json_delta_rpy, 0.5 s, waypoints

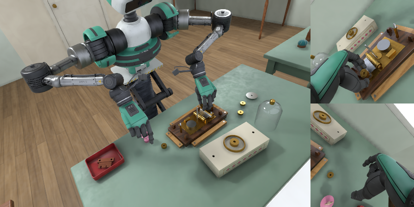R 517 -270 149, 0 0 -100, 100 0 0, 54, tips 15 0 125, 15 94 125, 6 43 74, -10 40 66, -22 39 60. L 493 59 65, 0 0 -100, -97 26 0, 27, tips 15 -25 124, 24 -67 125, 6 -67 125, -10 -40 66, -22 -39 59. Base. Camera 966 -426 674, -68 35 -64, 56 81 -16

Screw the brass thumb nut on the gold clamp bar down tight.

{"right": {"position": {"x": 0.1, "y": -0.1, "z": -0.1}, "grip": 0.57, "thumb": {"thumb_x": 0.1, "thumb_y": -0.1, "thumb_z": 0.0}, "index": {"index_x": 0.0, "index_y": 0.2, "index_z": 0.0}, "middle": {"middle_x": 0.0, "middle_y": 0.4, "middle_z": -0.7}, "ring": {"ring_x": 0.0, "ring_y": 0.0, "ring_z": -0.6}, "little": {"little_x": 0.5, "little_y": 0.5, "little_z": -0.3}}, "left": {"position": {"x": -0.2, "y": 0.0, "z": -0.3}, "rotation": {"roll": 0.2, "pitch": -0.3, "yaw": 41.1}, "thumb": {"thumb_x": -0.1, "thumb_y": -0.3, "thumb_z": -0.1}, "index": {"index_x": 0.0, "index_y": -0.3, "index_z": 0.0}, "middle": {"middle_x": 0.0, "middle_y": -0.2, "middle_z": 0.1}, "ring": {"ring_x": 0.0, "ring_y": 0.0, "ring_z": 0.2}, "little": {"little_x": 0.2, "little_y": 0.0, "little_z": 0.0}}, "base": {"forward": 0.0, "left": -0.1, "turn_left": 0.0}}
